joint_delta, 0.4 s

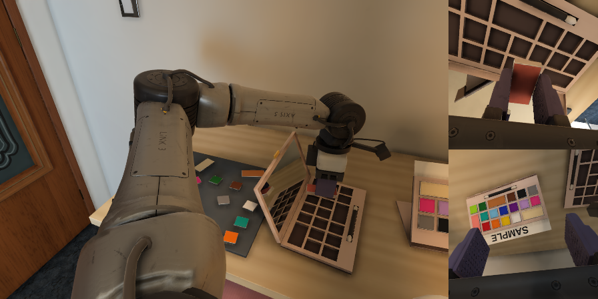R joints 111 22 -92 91 -70 96 -110, 515 -51 1088, 0 0 -100, 0 100 0, 94. L joints 95 39 -103 98 -85 80 -24, 537 183 878, -4 -2 -100, -99 -12 4, 29. Torso joints 469. Base. Camera 11 182 1290, 76 36 -54, 41 -91 -3

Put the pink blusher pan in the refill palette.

R500500500500501500500500 L455398510260491489291472 B500500500
